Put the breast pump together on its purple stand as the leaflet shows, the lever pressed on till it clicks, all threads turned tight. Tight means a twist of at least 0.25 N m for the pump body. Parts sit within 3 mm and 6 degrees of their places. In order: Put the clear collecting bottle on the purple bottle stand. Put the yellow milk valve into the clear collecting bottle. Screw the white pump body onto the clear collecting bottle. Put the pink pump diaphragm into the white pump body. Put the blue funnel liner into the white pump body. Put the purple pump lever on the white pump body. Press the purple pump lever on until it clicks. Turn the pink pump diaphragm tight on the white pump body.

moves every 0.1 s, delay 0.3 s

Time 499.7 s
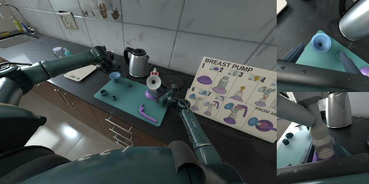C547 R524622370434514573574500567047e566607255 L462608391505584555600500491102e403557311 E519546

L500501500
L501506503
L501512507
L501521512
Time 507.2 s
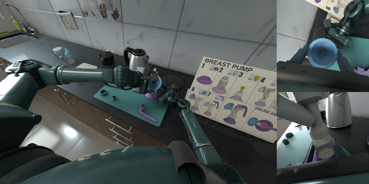C547 R524622370434514573574500567047e566607255 L525594350564558550479576439077e414557319 E519546

L501504505
hold
hold
hold
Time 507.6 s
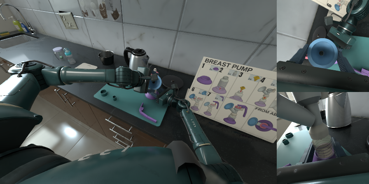C547 R524623370434514574574500567047e566607255 L525596353564558550479576439077e415558319 E519546

L499502501500499501515
L500501499
L501499498500500500500
hold
hold
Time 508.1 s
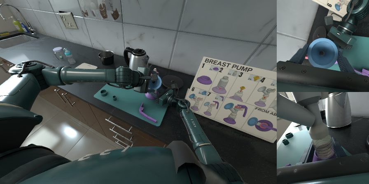C547 R524622370434514573574500567047e566606255 L525597353564558550479576439082e415558319 E519546

hold
L497495497
L492490494
L485483488499499499500
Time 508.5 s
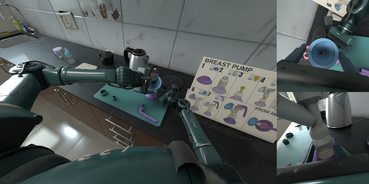C547 R524622370434514573574500567047e566607255 L525596353564558550479576439092e415558319 E519546

L481480484496498498495e481486491
L483485483486493495500e483488492
L487494485476487491495e489493494
L489500486470483489500e490499494
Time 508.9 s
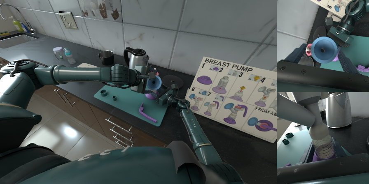C547 R524622370433514573574500567047e566607255 L521591349564558550480576438092e412556317 E519546

L490501486469482488495e492499494
L490502485469481489500
L490502485469480491495
L490503486469479492500
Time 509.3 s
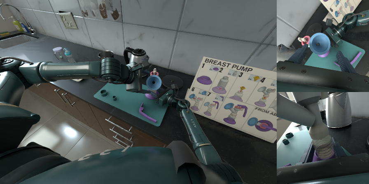C547 R524623370433514573574500567047e565607255 L515589342563567540507546412077e405553314 E519546

L491504488470478493496
L493508490471476496500
L494512493472474499496
L496515496474472501500
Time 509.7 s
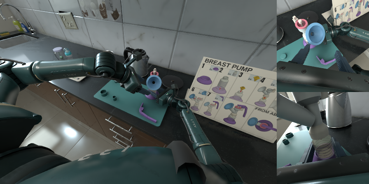C547 R524622370434514573574500567047e565607255 L511590337561575527539502408068e403553312 E519546

L497517497475471503496e513503509
L498518497475471504500e515502510
L498518497475471504496
L498518497475471504500
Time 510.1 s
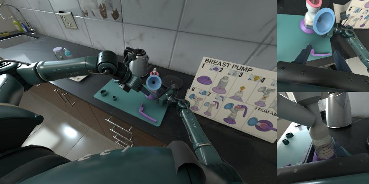C547 R524622370434514573574500567047e565607255 L509595335552583520567475431061e405555313 E519546

L497517497475471503496
L498517497475471503500
L498517496475471504496
L499517496475472504500
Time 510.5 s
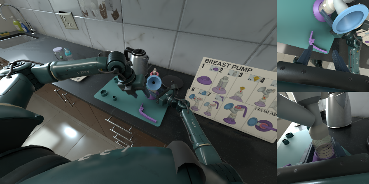C547 R524623370434514573574500567047e565607255 L508603333539592506591462483053e412558317 E519546

L499517496475472503496
L499516496475471503500
L500515496475471504496
L500513497477474504500
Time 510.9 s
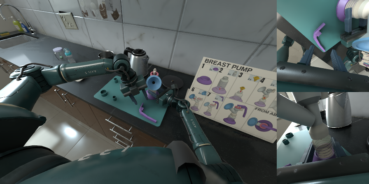C547 R524623370434514573574500567047e565607255 L507610331535593488590471533045e415562318 E519546

L500512498480478503496
L500509498486484502500
L501505499492490501500e499500500
L501502499496495500500
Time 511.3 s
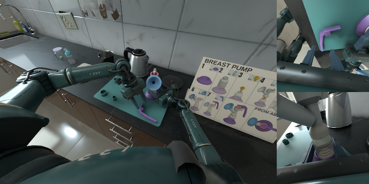C547 R524623370434514573574500567047e565607255 L507615330536589473573491568037e417565318 E519546

L500500500499498500500
hold
L499500500501500500497
hold
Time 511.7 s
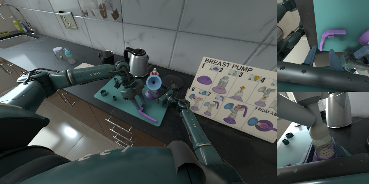C547 R524622370434514573574500567047e565607255 L507617329539586468563500578037e417565317 E519546

L500501500
L502504498
L504508496500501500500
L507516493
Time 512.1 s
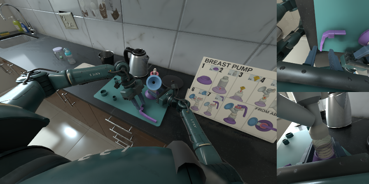C547 R524622370434514573574500567047e566607255 L507617329539587469563499578034e416565317 E519546

L510521491500502500500
L510522490
L509519492
L508517493
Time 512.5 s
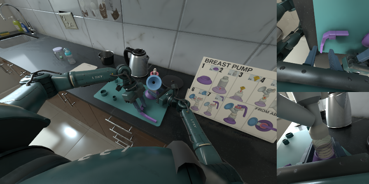C547 R524622370434514573574500567047e566607255 L510623327539587468564500577034e419568317 E519546

L507515494
L506513495
L504510497
L502506498
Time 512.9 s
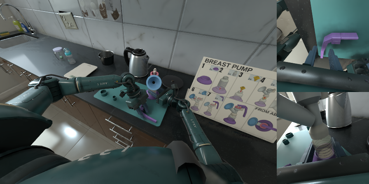C547 R524622370434514573574500567047e566607255 L513630324538587468565500576034e421571317 E519546

hold
L500501499500500500467
hold
hold
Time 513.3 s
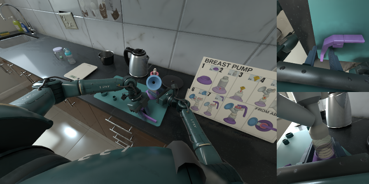C547 R524622370434514573574500567047e566607255 L514633323538587468565499576034e422573317 E519546

L501501501500500500500
hold
hold
hold
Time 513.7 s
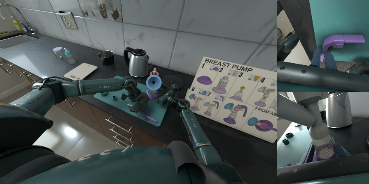C547 R524622370434514573574500567047e566607255 L514633322538587468565500576010e422573317 E519546

hold
L501494500
L501485501501501499500
L501473502504505497500
L500464503509511494500
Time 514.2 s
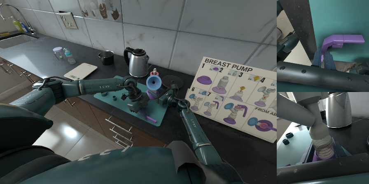C547 R524622370434514573574500567047e566607255 L514633322538587467565500576009e423573317 E519546

L500453505515519489500
L501446507520526485500
L502441508523529483500
L502441507523529483500
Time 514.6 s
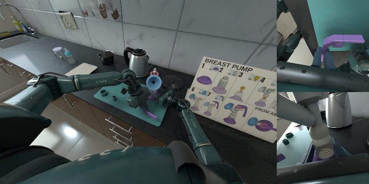C547 R524622370433514573574500567047e566607255 L514621323540587471572489568009e421569318 E519546

L503440507523529483500
R500500500500500500500 L502441507523529483500
L502443509524529483500
L502447513524529483500
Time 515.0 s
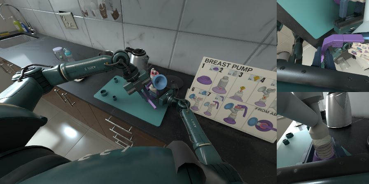C547 R524622370433514573574500567047e566607255 L515594327553582480585450520009e415560318 E519546

L502458523525528484500
L503470534527527485500
L503483546529525485500
L503493555531523486500
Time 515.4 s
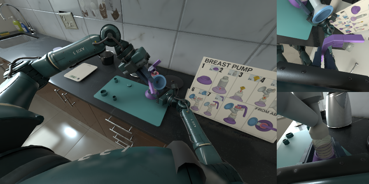C547 R524622370433514573574500567047e566607255 L516574332564575482570434473009e414557318 E519546

L502498559532522487500
L503499559533522487500
L503503556534521488500
L503510552535519489500
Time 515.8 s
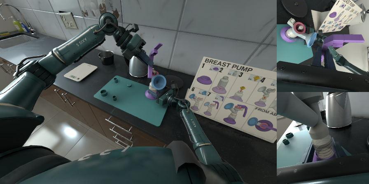C547 R524622370433514573574500567047e566607255 L518568352573567487538443427009e418558320 E519546

L502523543536518489500
L502536534536517490500
L505543525532514492500
L509542517526511493500
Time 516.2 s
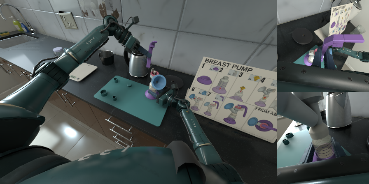C547 R524622370433514573574500567047e566607255 L519572376582556493501487401009e429562323 E519546

L516536509517507496500
L521528504508503498500
L521519501503501500500
L516513500
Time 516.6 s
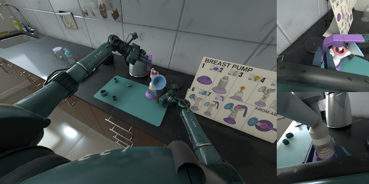C547 R524622370433514573574500567047e566607255 L522587383587549498485522404009e433570322 E519546

L508506500
L502502500
hold
hold
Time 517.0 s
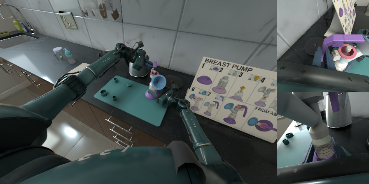C547 R524622370433514573574500567047e566607255 L529594383588548498483527405009e440573322 E519546

L498501500500497500500
L496503501500493500500
L494506502500489501500
L493506502500486501500
L494507501500489501500
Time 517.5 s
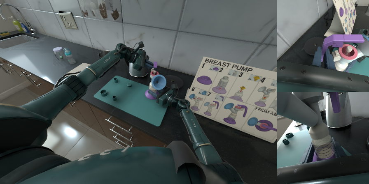C547 R524622370433514573574500567047e565607255 L529594383588548500485527405009e440574321 E519546

L496506500500494500500
L499506500
L500507500500499500500
L500507500
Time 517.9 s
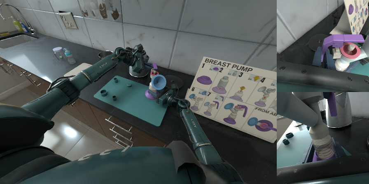C547 R524622370433514573574500567047e566607255 L527597384586550514501527404009e432576318 E519546

L499509500
L499511500
L499513500
hold
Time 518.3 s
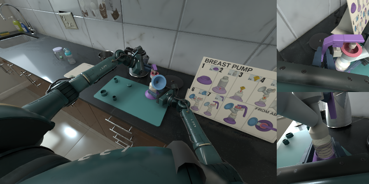C547 R524623370433514573574500567047e566607255 L526599384586549516503527404009e432578318 E519546

L499513499
hold
hold
L499506500
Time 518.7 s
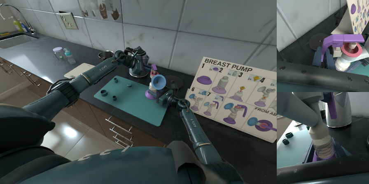C547 R524623370434515573574500567047e566606256 L526599385586548516504526404009e432578318 E519546

L500501500
L501499501
hold
L500500501
L498500501
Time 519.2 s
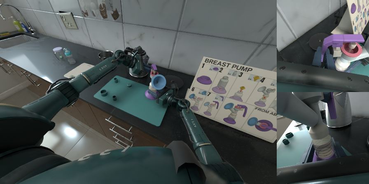C547 R524622370433514573574500567047e566607255 L526599384586549516503527404009e432577318 E519546

L497500500
L497500499
L499500497
L500501497
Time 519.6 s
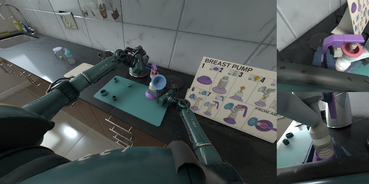C547 R524622370433514573574500567047e566606255 L526599385585550516503527404009e432577318 E519546

L502500497
L503500498
L504500500
L503500501
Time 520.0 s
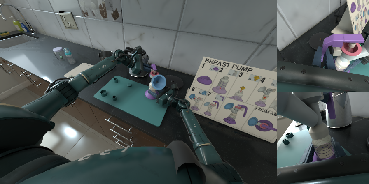C547 R524622370433514573574500567047e566607255 L526599384585550516503527404009e431577318 E519546

L501500502
L500501503
L499501502
L498503500
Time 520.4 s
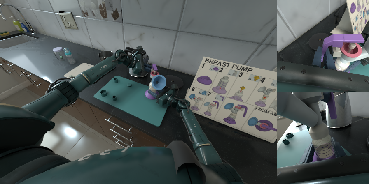C547 R524622370433514573574500567047e566607255 L527599384585550516503527404009e432577318 E519546

L498508499
L498513499
L499514499
hold
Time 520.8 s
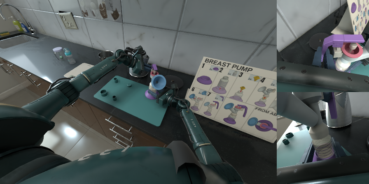C547 R524623370433514573574500567047e566606255 L527599384585549516503527404009e432577318 E519546

hold
L498509499
L498505499
L499498499
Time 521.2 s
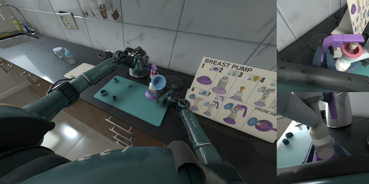C547 R524623370433515573574500567047e566606256 L527599385586548516504526404009e432578318 E519546

L499492500
L500488500
L500488500
L500493500
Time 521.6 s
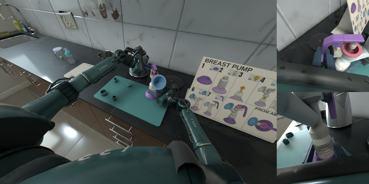C547 R524622370433514573574500567047e566606255 L526598384585550516503527404009e431577318 E519546

L500497500
hold
hold
L498502500500496500500
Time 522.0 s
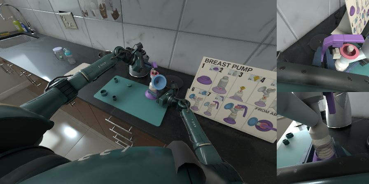C547 R524622370433514573574500567047e566607255 L526595384585550516503527404009e431576319 E519546

L495504500500491500500
L493507499499488500500
L493507500499488499500
R500500500 L496509500
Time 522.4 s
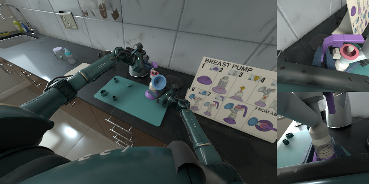C547 R524622370433514573574500567047e566607255 L526595384584550519506527404009e430576318 E519546

L499508500500497500500
L500508500
L500508499
L500508500
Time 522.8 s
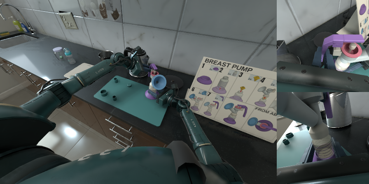C547 R524622370433514573574500567047e566607255 L523599384582550530519526405009e425577316 E519546

L500507500
hold
hold
L500502500500500501510
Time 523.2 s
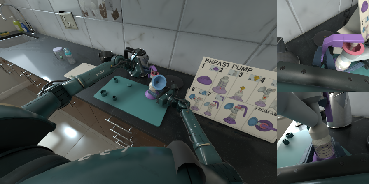C547 R524623370433514573574501567047e566607255 L524601384582549531520526406009e425578315 E519546

L500500500500500501509
L500498500
hold
hold
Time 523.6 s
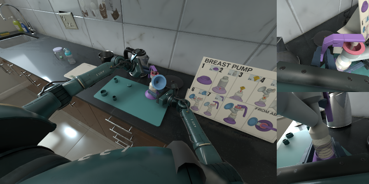C547 R524622370433514573574500567047e566606255 L523602384581549531520526406018e425579315 E519546

hold
L496496498
L490491496500500501500
L482483493499500502500
L479475491497500505494
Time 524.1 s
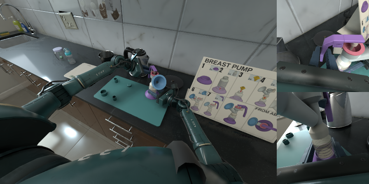C547 R524622370433514573574500567047e566607255 L523601384581549531520526406018e425578315 E519546

L485467491491499514500
L494464492485497524493
L505467493481496531500
L513475492480495533494
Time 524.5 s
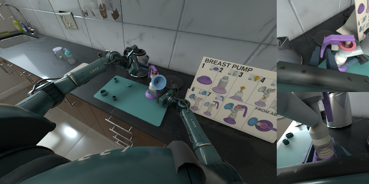C547 R524622370433514573574500567047e566607255 L516593381578555529519525405012e419571316 E519546

L521487490482495531500
L525497489486495527500
L521501491490496520500
L514500494494498513500
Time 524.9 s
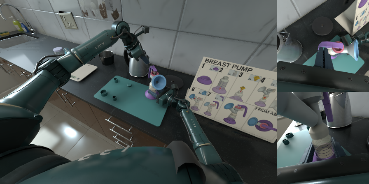C547 R524622370433514573574500567047e566607255 L518581379551584517517509402000e433556326 E519546

L505500497497499506500
hold
L500501500
hold
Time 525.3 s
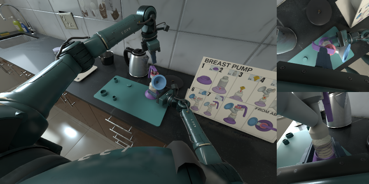C547 R524622370433514573574500567047e565607255 L525580375522597505521500402000e455545329 E519546

hold
hold
L500505501
L500510502
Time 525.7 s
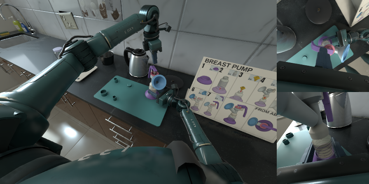C547 R524622370433514573574500567047e566607255 L526580375521598504521500402000e456545329 E519546

L501514503501500501500
L501514502
L501511501
L501508501
